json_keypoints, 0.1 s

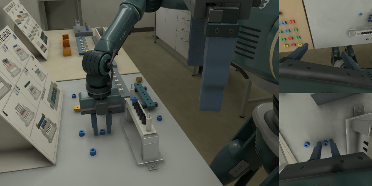R 480 13 15, 0 0 -100, -94 -34 0, 28. L 273 351 341, 0 0 -100, 0 -100 0, 110. Base. Camera 325 633 458, 7 -89 -46, -100 -7 0
{"right": {"points": [480.1, 13.5, 134.8, 502.7, 21.4, 14.8, 457.9, 5.4, 14.7]}, "left": {"points": [272.5, 351.5, 461.4, 272.8, 286.4, 341.5, 272.5, 416.4, 341.4]}, "base": [0.0, 0.0, 0.000]}

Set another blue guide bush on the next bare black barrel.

{"right": {"points": [479.9, 13.5, 134.9, 489.5, 16.8, 14.9, 470.6, 10.1, 14.9]}}
